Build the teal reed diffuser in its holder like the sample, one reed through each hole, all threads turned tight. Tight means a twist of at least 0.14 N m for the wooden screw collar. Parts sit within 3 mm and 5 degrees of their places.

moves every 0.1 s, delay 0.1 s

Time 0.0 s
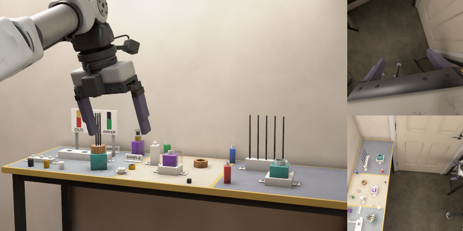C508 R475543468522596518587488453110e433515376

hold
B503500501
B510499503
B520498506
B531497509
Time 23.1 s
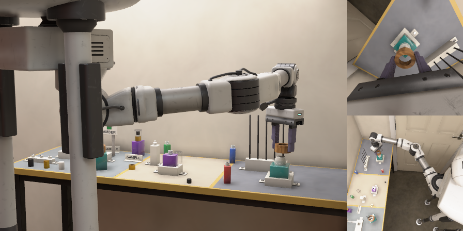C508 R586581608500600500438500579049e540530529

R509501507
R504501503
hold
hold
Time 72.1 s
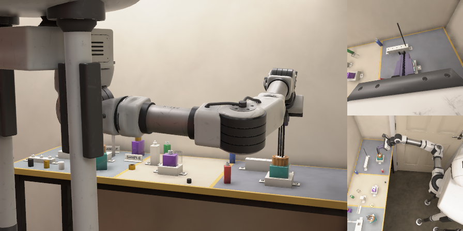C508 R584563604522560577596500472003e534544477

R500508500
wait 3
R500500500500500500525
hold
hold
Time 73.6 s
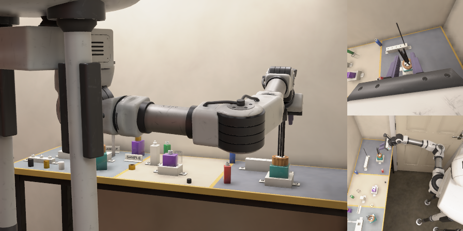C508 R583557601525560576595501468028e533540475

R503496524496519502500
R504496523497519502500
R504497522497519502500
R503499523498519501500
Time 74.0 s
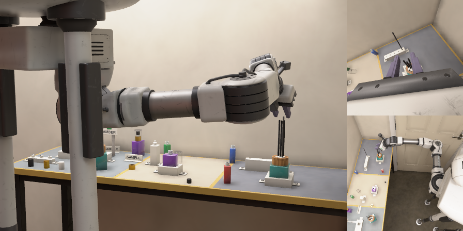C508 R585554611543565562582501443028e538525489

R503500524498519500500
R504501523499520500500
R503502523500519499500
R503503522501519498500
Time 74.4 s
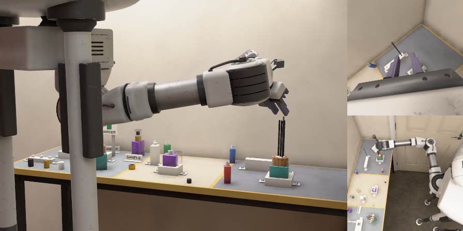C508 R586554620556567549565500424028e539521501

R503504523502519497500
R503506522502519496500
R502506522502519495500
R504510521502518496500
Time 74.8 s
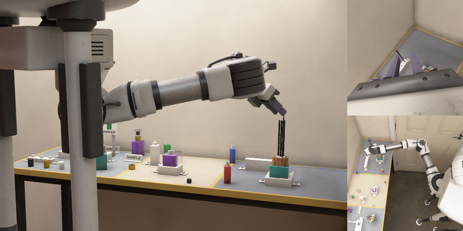C508 R587556629570564533542500409028e540520519

R506516520502516496500
R509520515501511497500
R510521509
R509517503500501500500
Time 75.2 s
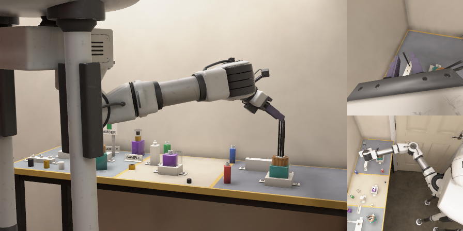C508 R589562638579559517521501402028e538524536

R504509500
hold
hold
hold
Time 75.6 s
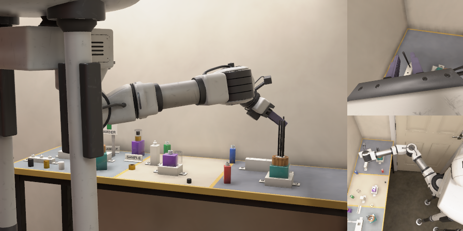C508 R591566638579559516520501402028e538526538

R500500500500500500472
hold
hold
hold
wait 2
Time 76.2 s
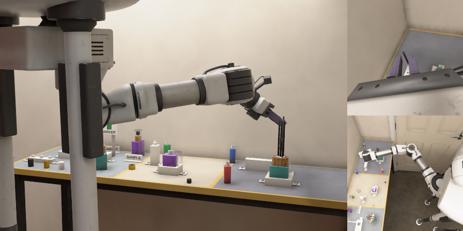C508 R591566638579559516520501402010e538526538

hold
hold
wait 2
R500492500
R500481500
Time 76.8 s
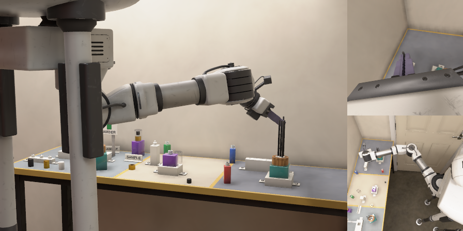C508 R591566638579559517520501402004e538526538

R500468500
R498462497500499500500
R490468483500494500500
R482478468500489501500
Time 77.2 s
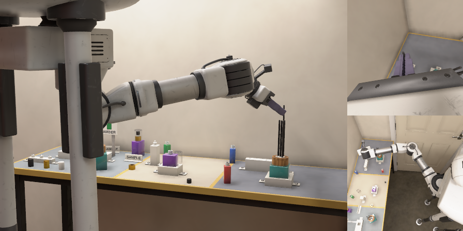C508 R591555638579559517520501402004e537521537

R477484460499486501500
R475485459499486501500e501488438
R475486459499486501500e496488439
R476487461499486502500
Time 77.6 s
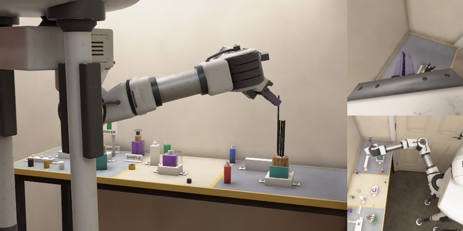C508 R583546623575559530537500407004e539515514

R481489468499489501500
R486492478500492501500
R492497489500495501500
hold
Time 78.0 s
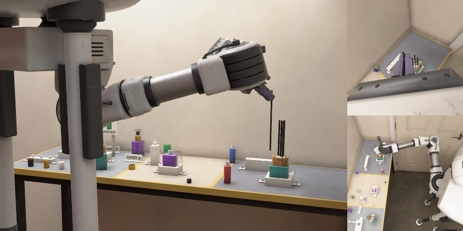C508 R575542609568561541552500414004e536513494

hold
hold
hold
R508500496
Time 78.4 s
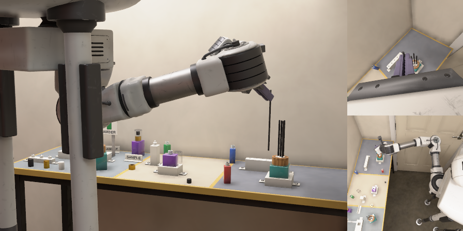C508 R574542608567561542553500415004e536513493

R515501493
R516503492
R512504494
R507505496
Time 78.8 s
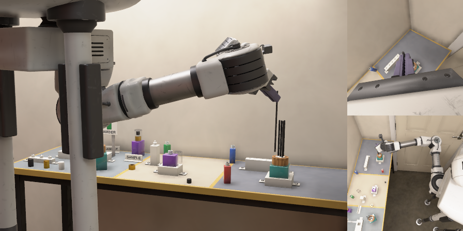C508 R579542606567561542553500415004e536514491

R503505499
R501506500
R500506500
R500506500
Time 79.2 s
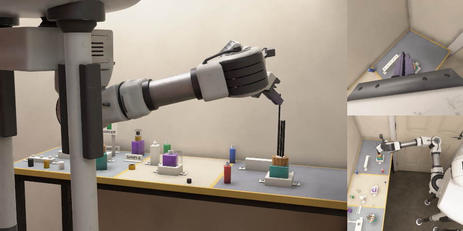C508 R580545605567561542553500415004e536516490

R500505500
R500504500
hold
hold
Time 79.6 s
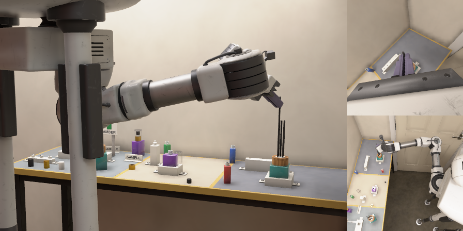C508 R581547605567561542553500415004e536517490

hold
hold
R500511500
R500524500
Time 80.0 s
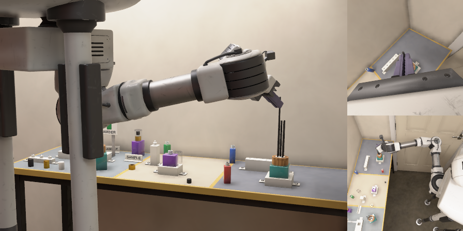C508 R581547605567561542553500415004e536517490

R500536500
R500540499e503518499
R500532499
R499519500
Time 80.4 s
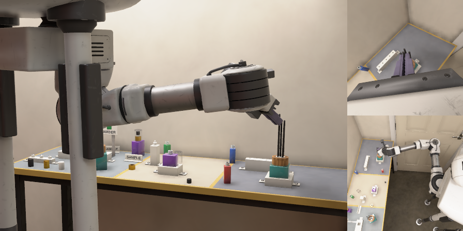C508 R581562605567561542553500415004e537524489

R499508500
hold
hold
R501500500500500500536
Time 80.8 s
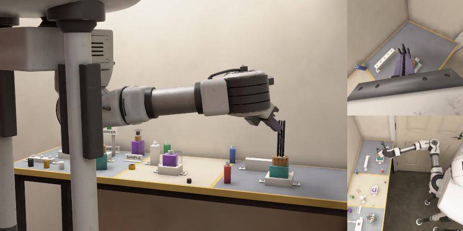C508 R580565605567561542553500415004e538526489

hold
R500500500
hold
hold
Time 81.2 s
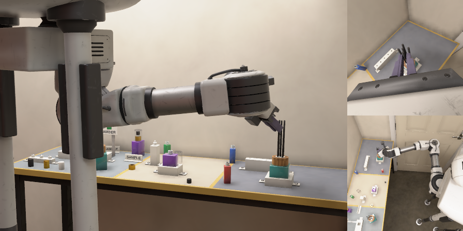C508 R580565605567561542553500415016e538526489

hold
hold
hold
R499497499
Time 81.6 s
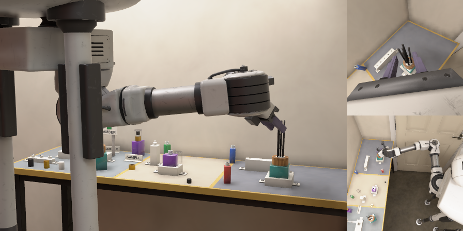C508 R580565605567561542553500415040e538526489

R493485495
R485471491
R476463485
R470463481
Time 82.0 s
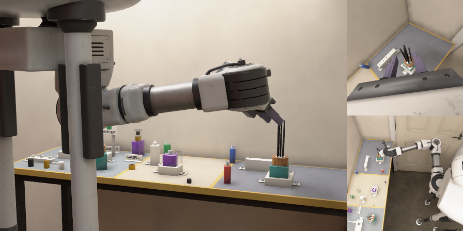C508 R576557602567561542553500415040e537523487

R473470483e489478484
R480478488
R489489494
R496497498
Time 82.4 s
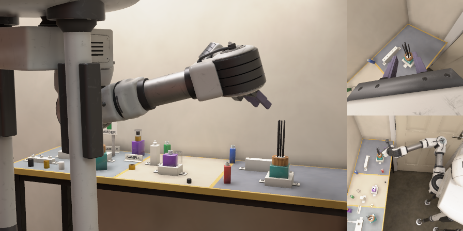C508 R566545596567561542553500415040e533515481

hold
hold
hold
hold
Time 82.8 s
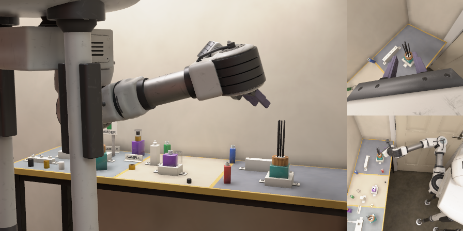C508 R566545596567561542553500415040e532514480

hold
hold
hold
hold
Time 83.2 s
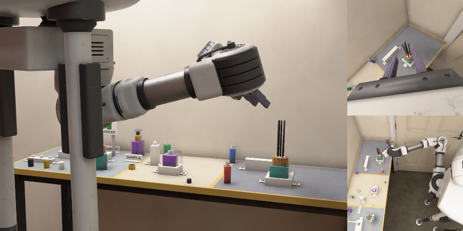C508 R566545596567561542553500415040e532514480

done
